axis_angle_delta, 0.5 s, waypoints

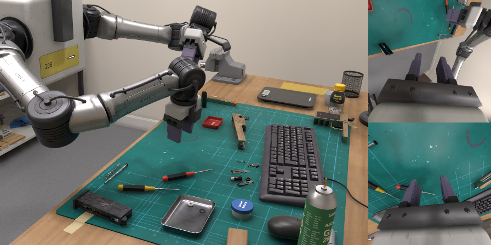R 573 -163 95, -12 19 -98, 22 96 16, 46. L 502 79 214, 0 -71 -71, 0 -71 71, 36. Base. Camera 919 -1139 554, -30 87 -38, 94 34 5

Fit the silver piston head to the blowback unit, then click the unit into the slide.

right position: 5.6 -6.0 -2.6; rotation: -0.16 -0.23 0.96 45.1
left position: 0.0 0.0 -0.1; rotation: 0.11 -0.99 -0.11 0.3
base: 0.0 0.0 0.0
